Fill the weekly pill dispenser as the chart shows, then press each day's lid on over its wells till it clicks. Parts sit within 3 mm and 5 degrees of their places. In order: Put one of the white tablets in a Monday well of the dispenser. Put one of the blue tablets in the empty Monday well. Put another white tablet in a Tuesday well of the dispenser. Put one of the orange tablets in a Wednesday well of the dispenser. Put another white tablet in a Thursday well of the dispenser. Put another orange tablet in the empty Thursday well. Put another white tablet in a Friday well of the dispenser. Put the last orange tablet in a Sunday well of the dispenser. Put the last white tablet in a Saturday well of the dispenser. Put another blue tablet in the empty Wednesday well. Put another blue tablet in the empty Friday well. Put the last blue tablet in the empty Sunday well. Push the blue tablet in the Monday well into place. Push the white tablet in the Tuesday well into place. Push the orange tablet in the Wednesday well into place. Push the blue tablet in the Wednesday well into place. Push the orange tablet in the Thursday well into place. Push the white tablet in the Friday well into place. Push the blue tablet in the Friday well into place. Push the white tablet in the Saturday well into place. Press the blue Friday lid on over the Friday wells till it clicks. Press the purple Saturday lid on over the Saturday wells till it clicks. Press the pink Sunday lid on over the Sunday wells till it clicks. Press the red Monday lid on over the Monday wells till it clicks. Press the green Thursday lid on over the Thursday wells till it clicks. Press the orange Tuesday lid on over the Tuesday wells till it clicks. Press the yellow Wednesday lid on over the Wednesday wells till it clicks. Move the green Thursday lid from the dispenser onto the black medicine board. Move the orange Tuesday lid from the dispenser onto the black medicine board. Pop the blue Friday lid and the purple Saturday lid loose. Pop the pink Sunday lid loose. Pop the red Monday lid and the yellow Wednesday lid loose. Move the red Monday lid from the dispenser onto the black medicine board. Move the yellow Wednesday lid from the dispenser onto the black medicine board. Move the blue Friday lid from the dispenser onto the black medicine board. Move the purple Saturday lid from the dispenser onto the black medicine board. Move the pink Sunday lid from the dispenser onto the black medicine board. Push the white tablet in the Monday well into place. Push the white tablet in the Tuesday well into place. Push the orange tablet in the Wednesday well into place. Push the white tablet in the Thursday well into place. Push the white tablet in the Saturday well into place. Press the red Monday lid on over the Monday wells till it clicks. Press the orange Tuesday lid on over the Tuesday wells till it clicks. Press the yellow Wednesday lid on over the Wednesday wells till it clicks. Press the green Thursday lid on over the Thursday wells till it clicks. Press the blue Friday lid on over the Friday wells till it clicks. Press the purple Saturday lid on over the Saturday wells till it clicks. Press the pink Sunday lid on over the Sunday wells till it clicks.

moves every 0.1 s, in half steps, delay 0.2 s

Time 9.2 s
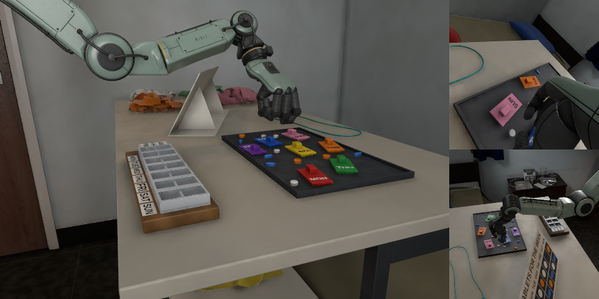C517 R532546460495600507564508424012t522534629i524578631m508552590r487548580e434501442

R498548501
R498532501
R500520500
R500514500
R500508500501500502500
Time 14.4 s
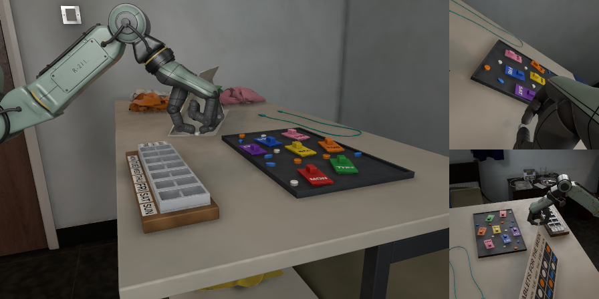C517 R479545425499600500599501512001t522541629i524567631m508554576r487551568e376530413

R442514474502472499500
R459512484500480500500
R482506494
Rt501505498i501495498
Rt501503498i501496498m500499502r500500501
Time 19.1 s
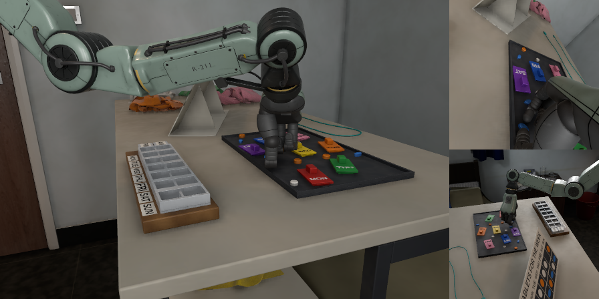C517 R522556406499600491521509597003t522540629i524572631m508552589r487548579e437503398

Rt500503500i500494500
Rt500504500
Rt500501499i500498499
Rt501503498i501497497m500500498r500500498
R500496500t501503497i501496496m500499496r500500496
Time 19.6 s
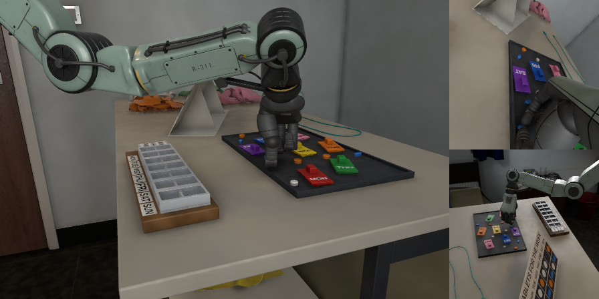C517 R522556406499600491521509597000t522542630i525565632m508552589r487548579e437503398

R500484500t501505497i501495497
R491472505500506500500t501506498m500500496r500500496
R471468512503516500500t500507498i501494498m500500496r500500497
R452470520503524500500m500500496r500500497
R442472523503528500500i501494497m500500496r500501497
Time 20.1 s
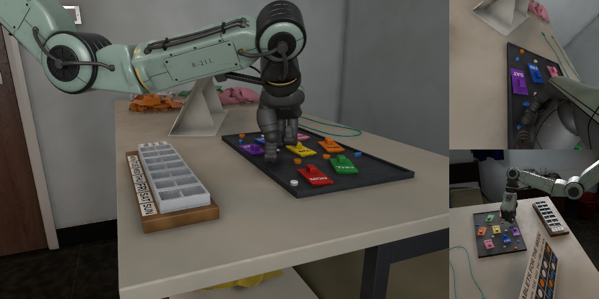C517 R520552406498600491525509597000t522542629i525565631m508552585r487548574e434506399

R437476526503530500500
R432482527503532500500t501507496m500500496r500501497
R427484527503534500500
R421486526503536500500m500501497r500501497
R417490524503536500500
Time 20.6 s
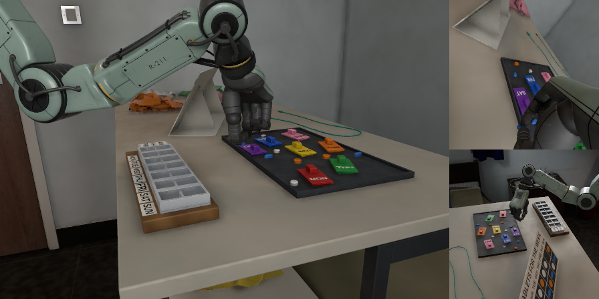C517 R501545414498600495554506584000t522542629i525565632m508552578r487550570e413520404

R415496521503536500500
R414498516503536498500t501506497m500501499r500502499
R413504512503536498500
R414508506503536500500
R418514498503534500500
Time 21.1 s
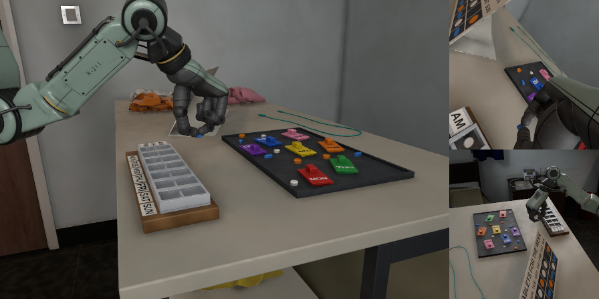C517 R480543419499600498577502563000t522542629i525565632m508554576r487551567e384529410

R423518492502532499500
R433518489500528500500
R450516488500522500500
R474512492500512500500
R490506497
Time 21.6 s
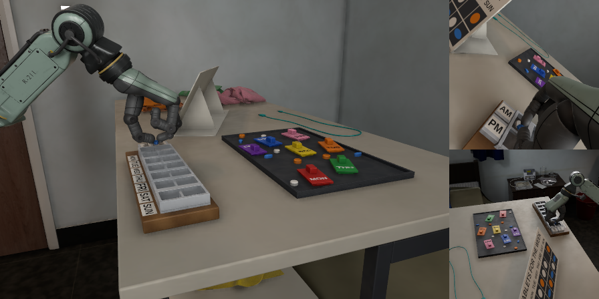C517 R459547418500600500593500537000t522542629i525565632m508554576r487552567e357530415

hold
hold
R503504500t501504498i501496498
R501506502t500501500i500499500
R501504502t500499500i500501500
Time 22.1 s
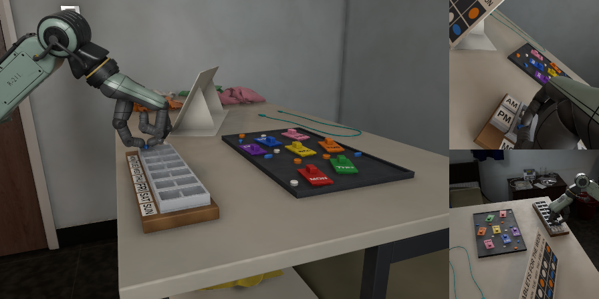C517 R457549417500600500594500534000t522542629i525565632m508554576r487552567e355529415

R501500502
R500488500t500498500i500502500
R503478500500504500500t500496500i499507500m500499506r500498505
R526474505500516500500t500494499i499509499m500498509r500498506
R552476508500526500500t500491501i498511499m500498509r500499506
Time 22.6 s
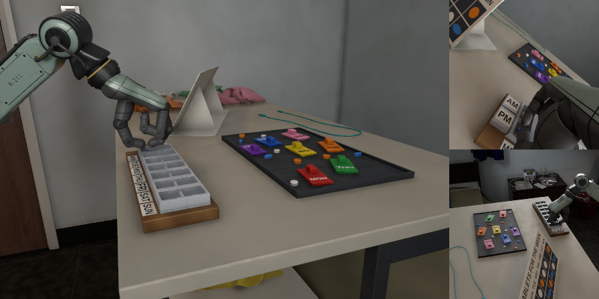C517 R458547418500600500594500534000t522541630i525566632m508554576r487552567e356530415

R567482508500534500500i499508499m500500507r500499507
R573486509500538500500t500497500m500501505r500499506
R574490511499538498500t500501499r500498505
R575494512499536498500t500502499
R575496512499536498500
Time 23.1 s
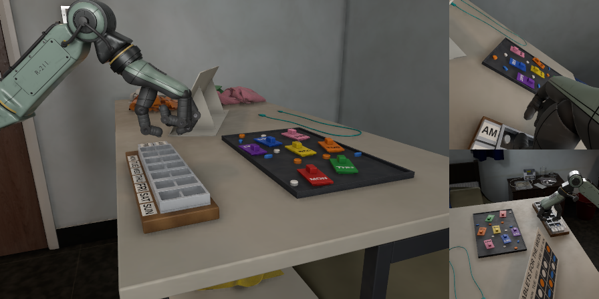C517 R473542420499600500600501506015t522532630i523579630m508552588r487549578e373530413

R574498511499538498500
R574498511500538500500
R574500511500536500500
R574502511499536498500
R574502511499538498500
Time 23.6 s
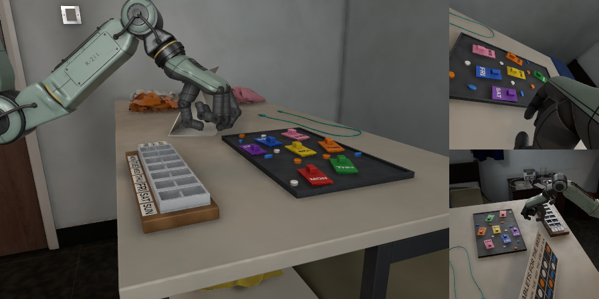C517 R494541423499600500595501470013t522534629i523579630m508553589r487548579e394527417

R574504511499538498500
R575506512499536498500
R574510511499536498500
R570512509500536497500
R556516507500530497500
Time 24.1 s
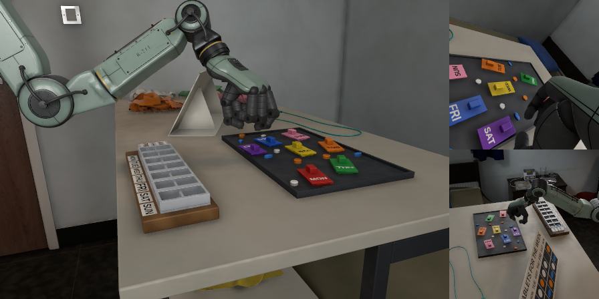C517 R515543426499600500579500438013t522534629i523579630m508553589r487548579e415519424

R541516506500522500500
R520510502500512500500
R506502501
hold
hold
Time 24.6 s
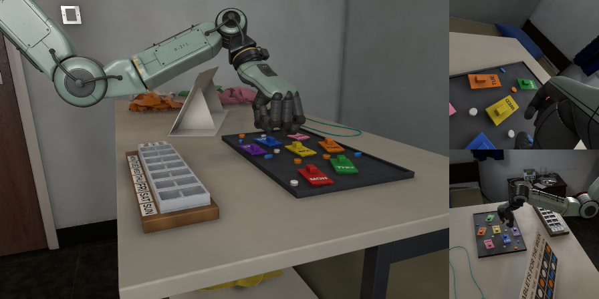C517 R527546427500600500564500423013t522534629i523579630m508553589r487548579e424513427

R500524500
R500546500
R500546500
R500530500
R500518500
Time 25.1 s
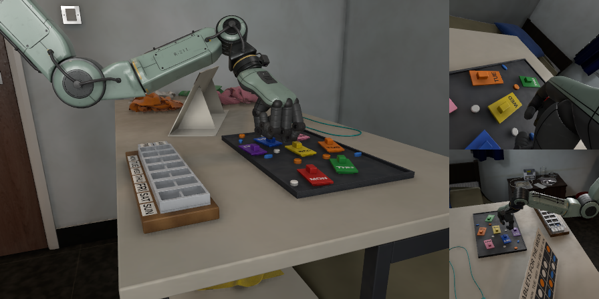C517 R527552427500600500564500423013t522534629i523579630m508553589r487548579e423514427

R500510500
R500506500
hold
hold
hold
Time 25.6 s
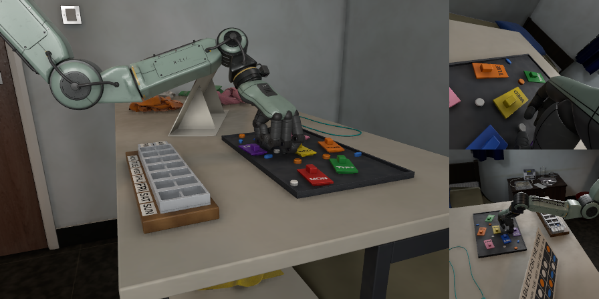C517 R527556427500600500564500423013t522534629i523579630m508553589r487548579e422515427

Rt500503499i500497500
Rt500504499i500495500
Rt500504500
Ri500495500
Rt500502500i500495500
Rt500502500i500495500
Rt500502500i500496500
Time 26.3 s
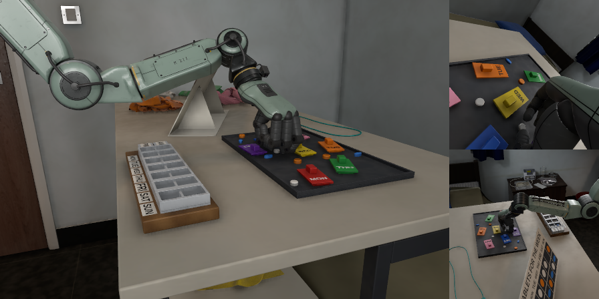C517 R527556427500600500564500423006t522538629i524573631m508553589r487548579e422515427

Rt500502500i500497500
Rt500504500
Rt500504500i500499500
Rt500500499i500499500
Rt501502498i501496498m500500499r500500499
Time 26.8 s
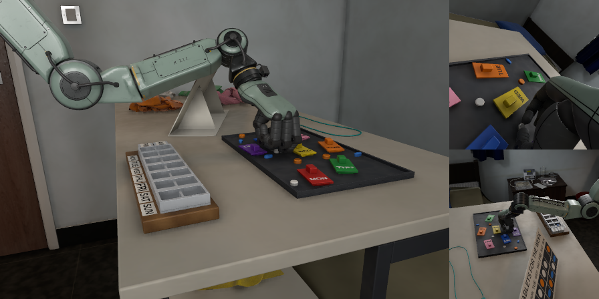C517 R527556427500600500564500423000t522541629i524568631m508553589r487548579e422515427

Rt501504497i501494497m500500496r500500496
Rt501505498i501494497
R500494500t500506497m500500496r500500496
R500482500i501494497m500500496r500500497
R488472497500492500500m500500496r500500497
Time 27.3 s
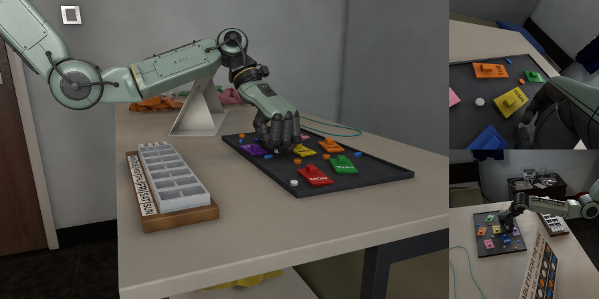C517 R527556427500600500564500423000t522541629i525567631m508553585r487548576e422515427

R468468492500478500500m500500496r500501497
R451472485500468500500m500500496r500501497
R442474481500464500500
R440478481500462500500m500500497r500501497
R441482483500462500500
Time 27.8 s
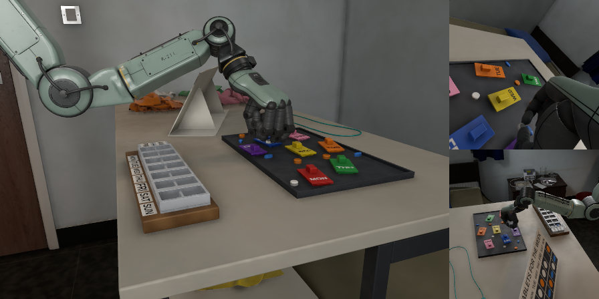C517 R519549425500600500577500436000t522541628i525567631m508553579r487549571e412521422

R441486483500464500500m500501498r500501498
R438490482501464502500
R437492481501464502500t501506498r500502499
R437492481501464502500
R437494481498464501500
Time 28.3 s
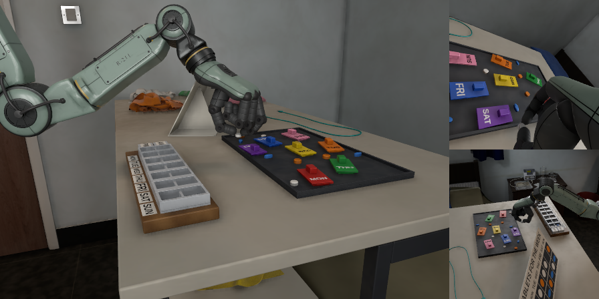C517 R502544420501600500594499467000t522541629i525567631m508554576r487550568e394527416

R440498481498464501500
R440502481501464502500
R437506481501464502500
R438510479501464502500
R438514479501464502500
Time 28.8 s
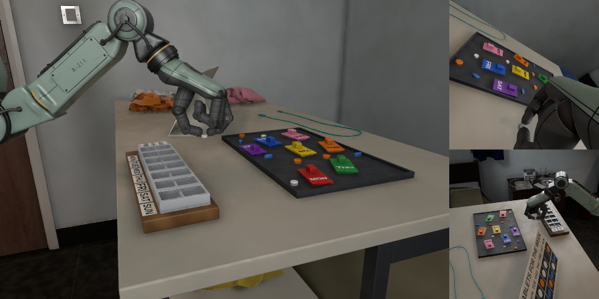C517 R483544414501600500600499505000t522541629i525567631m508554576r487552567e378530412

R445518482498466501500
R458520485498472501500
R473516491501480502500
hold
R499502498
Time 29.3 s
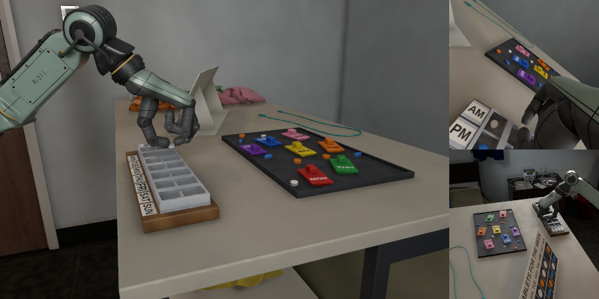C517 R470548410501600500594499533000t522541629i525567631m508554576r487552567e368530413

hold
R500500500
R499502498t501503499i501497499
R502506496t501500500i500499500
R502506496t500499500i500501500
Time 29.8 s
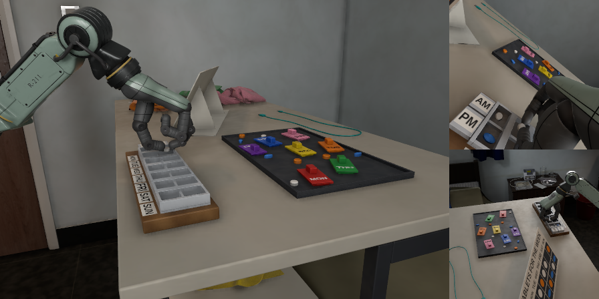C517 R469548410500600500594500534000t522541629i525567631m508554576r487552567e368530413

hold
R500494500t500498500i500502500
R500482500t500496500i499506500m500499505r500498505
R513476500t500493500i499509500m500498509r500497508
R540474499i499509500m500498509r500497508
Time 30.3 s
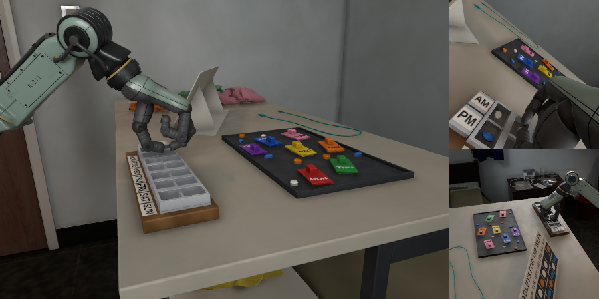C517 R470547409500600500594500534005t522538629i524571631m508553579r487551570e369530413

R568478500t500497500m499500507r500499506
R590482498m499501505r500500504
R601488500r500500503
R604492500m500500502
R603494499
